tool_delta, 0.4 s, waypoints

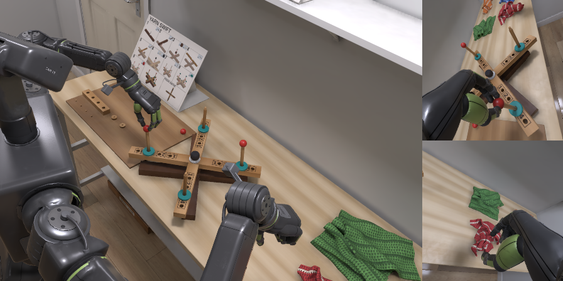R 201 704 458, -1 100 0, 91 1 42, 22, tips 15 21 124, 15 73 125, 7 44 74, -9 40 66, -21 39 59. L -143 816 947, -1 100 0, -94 -1 34, 12, tips 14 -33 124, 24 -61 126, 7 -60 126, -10 -41 63, -21 -39 57. Base. Camera 1023, 6 67 74, 100 -9 0

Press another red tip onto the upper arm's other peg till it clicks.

R500500500500500500499t501500500i500500500m500500500r500500500l500500499 L499499481500500500488t500499500i500501499m500501500r500500500l500500500 B500500500
